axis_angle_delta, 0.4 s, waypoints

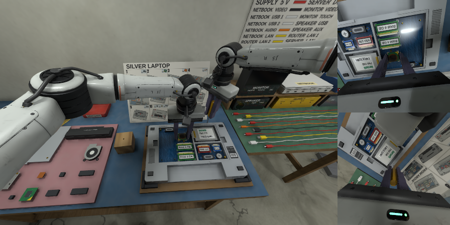R 542 -187 933, 0 -1 -100, 84 55 0, 17. L 472 -60 864, 1 0 -100, -5 100 0, 43. Base. Head 0 45. Camera 150 0 1332, 71 0 -71, 0 -100 0

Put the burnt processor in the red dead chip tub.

right position: 0.0 0.0 -0.9; rotation: 0.85 0.50 0.18 0.3; gripper: 0.0
left position: 0.1 0.0 0.0; rotation: -0.12 0.99 -0.08 0.4; gripper: 0.0
base: 0.0 0.0 0.0
